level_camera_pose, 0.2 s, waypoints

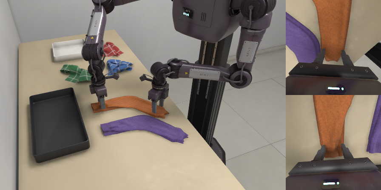R -210 775 976, 0 100 1, 38 1 -93, 52. L 75 774 940, 0 100 0, 59 0 81, 52. Base. Camera 803, 0 60 80, 100 0 0
R448694494500600501538501407052 L519693485500600500559500581052 B500500500

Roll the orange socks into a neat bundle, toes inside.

R448687494500600501538500407052 L519687485
